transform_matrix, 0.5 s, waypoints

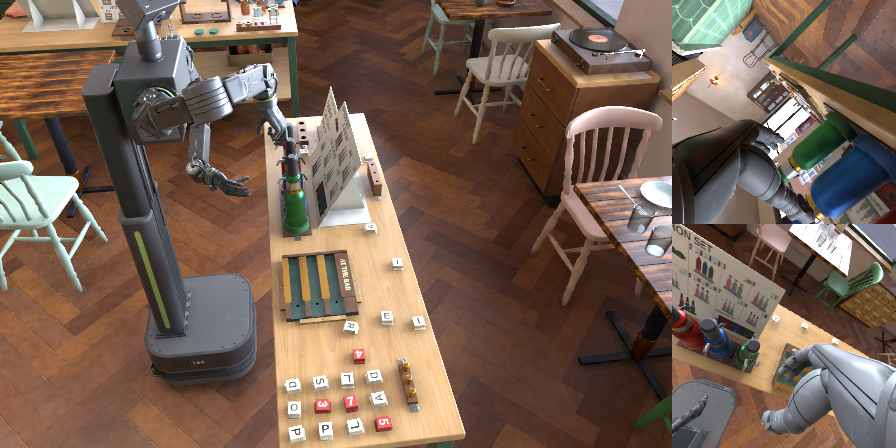R 372 -146 416, -44 14 -89, 85 -26 -47, 46, tips 13 10 104, 20 69 105, 6 69 105, -8 34 55, -18 33 50. L 273 1 125, 100 2 0, -2 100 0, 81, tips 13 8 104, 18 -87 105, 3 -87 106, -10 -87 102, -23 -85 88. Base. Camera 412 -1575 1312, 9 74 -66, 99 -12 -1
right matrix: 0.293 0.847 -0.444 0.372 0.956 -0.258 0.140 -0.146 0.004 -0.465 -0.885 0.416; gripper: 0.046; thumb: 0.013 0.010 0.104; index: 0.020 0.069 0.105; middle: 0.006 0.069 0.105; ring: -0.008 0.034 0.055; little: -0.018 0.033 0.050
left matrix: -0.002 -0.019 1.000 0.273 -0.003 1.000 0.019 0.001 -1.000 -0.003 -0.003 0.125; gripper: 0.081; thumb: 0.013 0.008 0.104; index: 0.018 -0.087 0.105; middle: 0.003 -0.087 0.106; ring: -0.010 -0.087 0.102; little: -0.023 -0.085 0.088
base: 0.000 0.000 0.000

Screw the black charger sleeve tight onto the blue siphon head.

right matrix: 0.293 0.847 -0.444 0.372 0.956 -0.258 0.139 -0.147 0.003 -0.465 -0.885 0.416; index: 0.020 0.068 0.105; little: -0.018 0.033 0.049
left matrix: -0.001 -0.020 1.000 0.279 -0.004 1.000 0.020 -0.092 -1.000 -0.004 -0.001 0.111; thumb: 0.012 0.008 0.104; little: -0.023 -0.086 0.086
